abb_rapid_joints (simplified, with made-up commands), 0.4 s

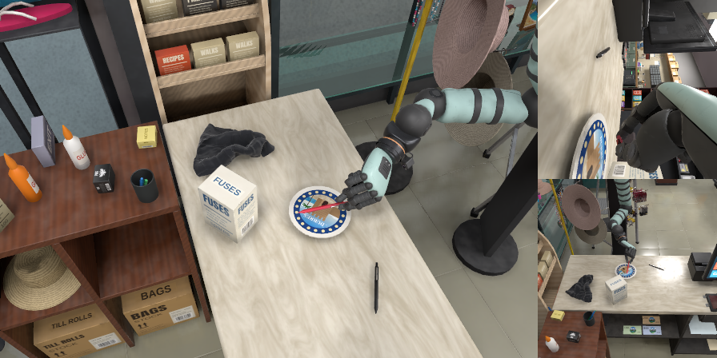R joints 22 -24 121 -53 -24 -49, 382 72 53, 79 -13 -60, 33 92 23, 0, tips 14 37 124, 21 53 125, 5 44 63, -12 43 56, -28 40 51. Torso joints 228. Base. Camera 715 557 866, -20 -58 -79, -95 32 0
MoveAbsJ [22.1,-23.6,120.6,-52.7,-24.3,-48.7], v10, fine, tool0;
g_MoveTo 0.0;
Set_thumb [14.3,36.6,123.8];
Set_index [20.9,52.7,125.3];
Set_middle [5.0,44.4,63.0];
Set_ring [-11.7,42.5,55.9];
Set_little [-27.8,40.2,50.9];
Set_torso [227.9];
Set_base [0.0,0.0,0.0];

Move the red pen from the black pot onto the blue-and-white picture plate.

MoveAbsJ [21.8,-23.0,120.4,-53.0,-26.0,-47.4], v20, fine, tool0;
Set_thumb [17.6,48.7,119.8];
Set_index [20.0,40.8,120.4];
Set_middle [5.0,44.5,62.9];
Set_ring [-11.6,42.6,55.8];
Set_little [-27.6,40.3,50.9];
